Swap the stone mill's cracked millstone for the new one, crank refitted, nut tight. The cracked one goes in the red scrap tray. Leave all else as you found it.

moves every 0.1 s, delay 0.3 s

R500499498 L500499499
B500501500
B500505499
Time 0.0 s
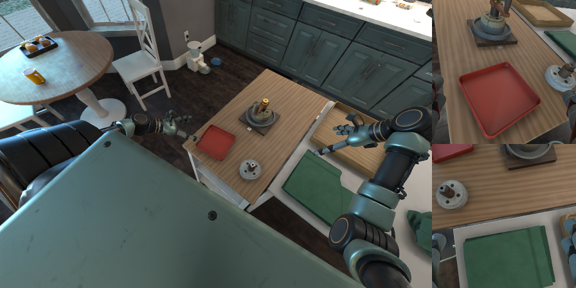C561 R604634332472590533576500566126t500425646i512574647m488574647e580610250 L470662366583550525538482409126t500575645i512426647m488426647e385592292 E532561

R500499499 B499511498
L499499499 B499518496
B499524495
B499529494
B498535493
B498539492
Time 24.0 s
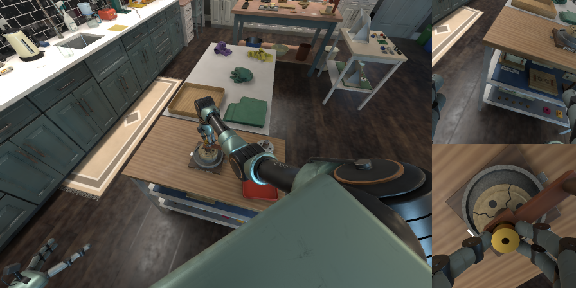C552 R486668391500600500564500423023t500480646i512520647m488519647e523606320 L371664272517550585598482491126t500575645i512426647m488426647e396594162 E470552

hold
R502498499500488500500t500522491i500483494m500485495
R502498499500465500500
R502498499500449500500t500519492i500484495m500487496
R502498499500443500500t500520491i500483494m500486495
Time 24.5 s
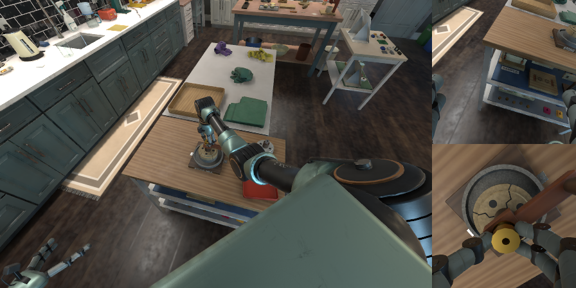C552 R486669391500600500565500424020t500481645i512520646m488518646e523606320 L371664271517550585598482491126t500575645i512426647m488426647e396594162 E470552

R502498499500441501500t500521490m500485494
R502498499500441501500i500482493
R502497500500442501500t500519492i500484494m500487495
R501497500501442500500t500516494i500487496m500490497
R501497500501441500500t500514495m500491497
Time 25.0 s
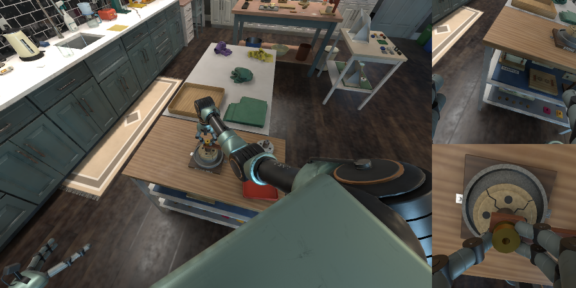C552 R486669390500600499599500517020t500481645i512520646m488517646e523607320 L371664271517550585598482491126t500575645i512426647m488426647e396594162 E470552

R501497500500441501500t500517493i500486495m500489496
R501497500500441501500t500519492i500484494m500487495
R501497500500442500500t500522490i500482493m500485494
R500497500500442500500
R500497500500442500500
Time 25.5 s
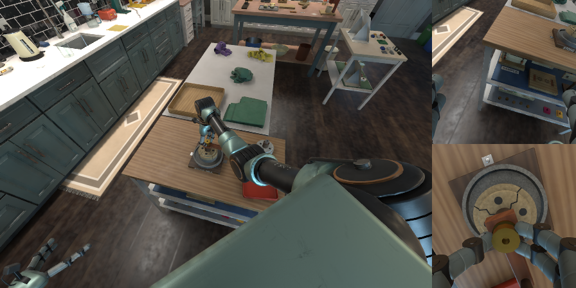C552 R486668390500600500535500594020t500481645i512520646m488518646e523607319 L371664272517550585598482491126t500575645i512426647m488426647e396594162 E470552

R500497500500441501500t500521490
R500497500500441501500
R500497500500442501500
R500497499500441500500
R499497499500441500500
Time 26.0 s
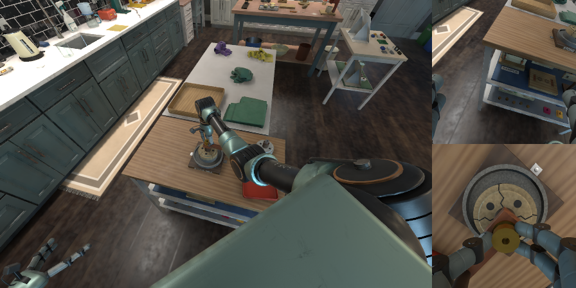C552 R487668390500600500437500577020t500481645i512520646m488517646e523607319 L371664271517550585598482491126t500575645i512426647m488426647e396594162 E470552

R499497499500441500500
R500496499500441500500
R500496498500441500500
R500496498500441500500
R500496498500441500500
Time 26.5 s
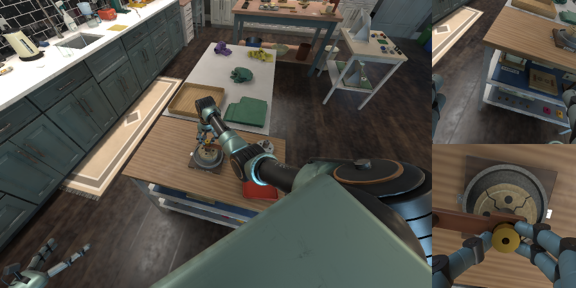C552 R487668391500600500401500484020t500481645i512520646m488517646e523607319 L371664271517550585598482491126t500575645i512426647m488426647e396594162 E470552

R500496498500441500500
R500496498500441500500
R500496498500442500500
R501496498500440500500
R501496498500454500500
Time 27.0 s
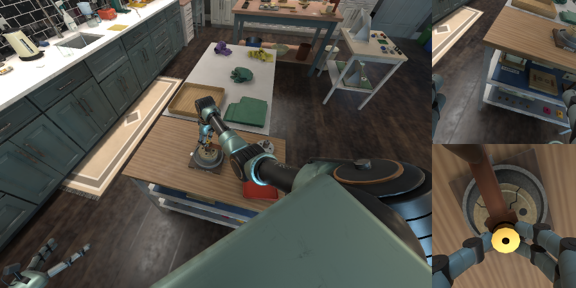C552 R486668391500600500455500411020t500481645i512520646m488517646e523607319 L371664271517550585598482491126t500575645i512426647m488426647e396594162 E470552

R501496499500476500500
R502496499
hold
hold
Rt500511496i500491497m500493498
